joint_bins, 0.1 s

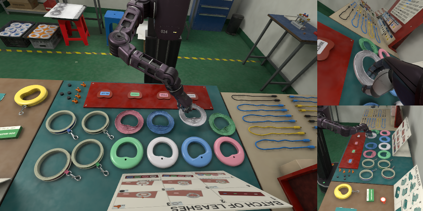R joints 79 22 -96 85 79 -42 2, 534 55 64, 0 0 -100, 47 88 0, 23, tips 13 22 104, 19 58 105, 5 57 105, -8 34 50, -18 33 45. Torso joints 647. Base. Camera 992 -151 648, -63 11 -77, 6 99 10

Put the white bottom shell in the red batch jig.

127 132 128 149 106 123 158 26 128 128 128 128 128 128 128 128 128 128 128 128 128 128 128 128 128 128 128
